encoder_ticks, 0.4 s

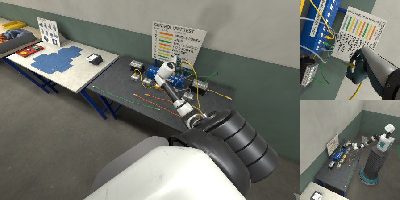R joints 12 28 95 -37 -76 -10, 436 -563 279, -25 -89 -38, 96 -26 -1, 3, tips 17 34 106, 18 59 108, 6 46 62, -10 43 55, -22 42 50. Torso joints 438. Base. Head -33 55. Camera 49 -44 730, 48 -31 -82, -54 -84 0
2187,2369,3132,1622,1182,1935,3,17,34,106,18,59,108,6,46,62,-10,43,55,-22,42,50,438,0,0,2048,1673,2673

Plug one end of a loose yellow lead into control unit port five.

2184,2371,3138,1623,1178,1935,0,19,46,100,21,46,101,7,46,62,-10,43,55,-21,42,51,438,81,-19,2050,1673,2673
